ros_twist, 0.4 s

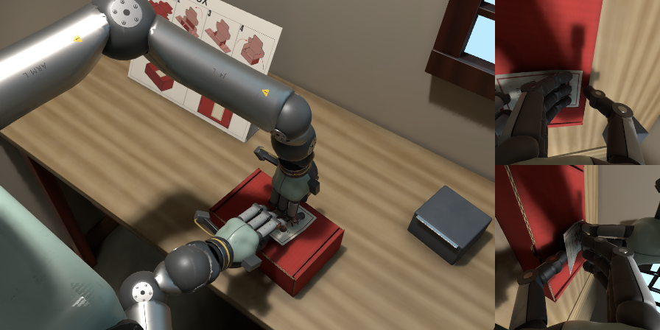R 498 -28 121, 87 -5 -49, 49 -3 87, 22, tips 0 -25 145, 23 15 146, 0 15 147, -23 15 146. L 595 -26 100, 15 0 -99, 99 -5 15, 17, tips 0 18 145, 23 -17 147, 0 -17 146, -23 -16 146. Base. Camera 66 -349 990, 47 41 -78, 65 -76 -1

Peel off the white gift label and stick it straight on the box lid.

right_twist: {linear: {x: -0.032, y: -0.001, z: 0.003}, angular: {x: 0.00, y: 0.00, z: 0.00}}
right_gripper: {position: 0.015}
right_thumb: {thumb_x: 0.000, thumb_y: 0.011, thumb_z: 0.000}
right_index: {index_x: 0.000, index_y: 0.000, index_z: 0.000}
right_middle: {middle_x: 0.000, middle_y: 0.000, middle_z: 0.000}
right_ring: {ring_x: 0.000, ring_y: 0.000, ring_z: 0.000}
left_twist: {linear: {x: 0.000, y: 0.000, z: 0.000}, angular: {x: 0.00, y: 0.00, z: 0.00}}
left_gripper: {position: 0.023}
left_thumb: {thumb_x: 0.000, thumb_y: 0.000, thumb_z: 0.000}
left_index: {index_x: 0.000, index_y: 0.000, index_z: 0.000}
left_middle: {middle_x: 0.000, middle_y: 0.000, middle_z: 0.000}
left_ring: {ring_x: 0.000, ring_y: 0.000, ring_z: 0.000}
cmd_vel: {linear: {x: 0.000, y: 0.000}, angular: {z: 0.000}}
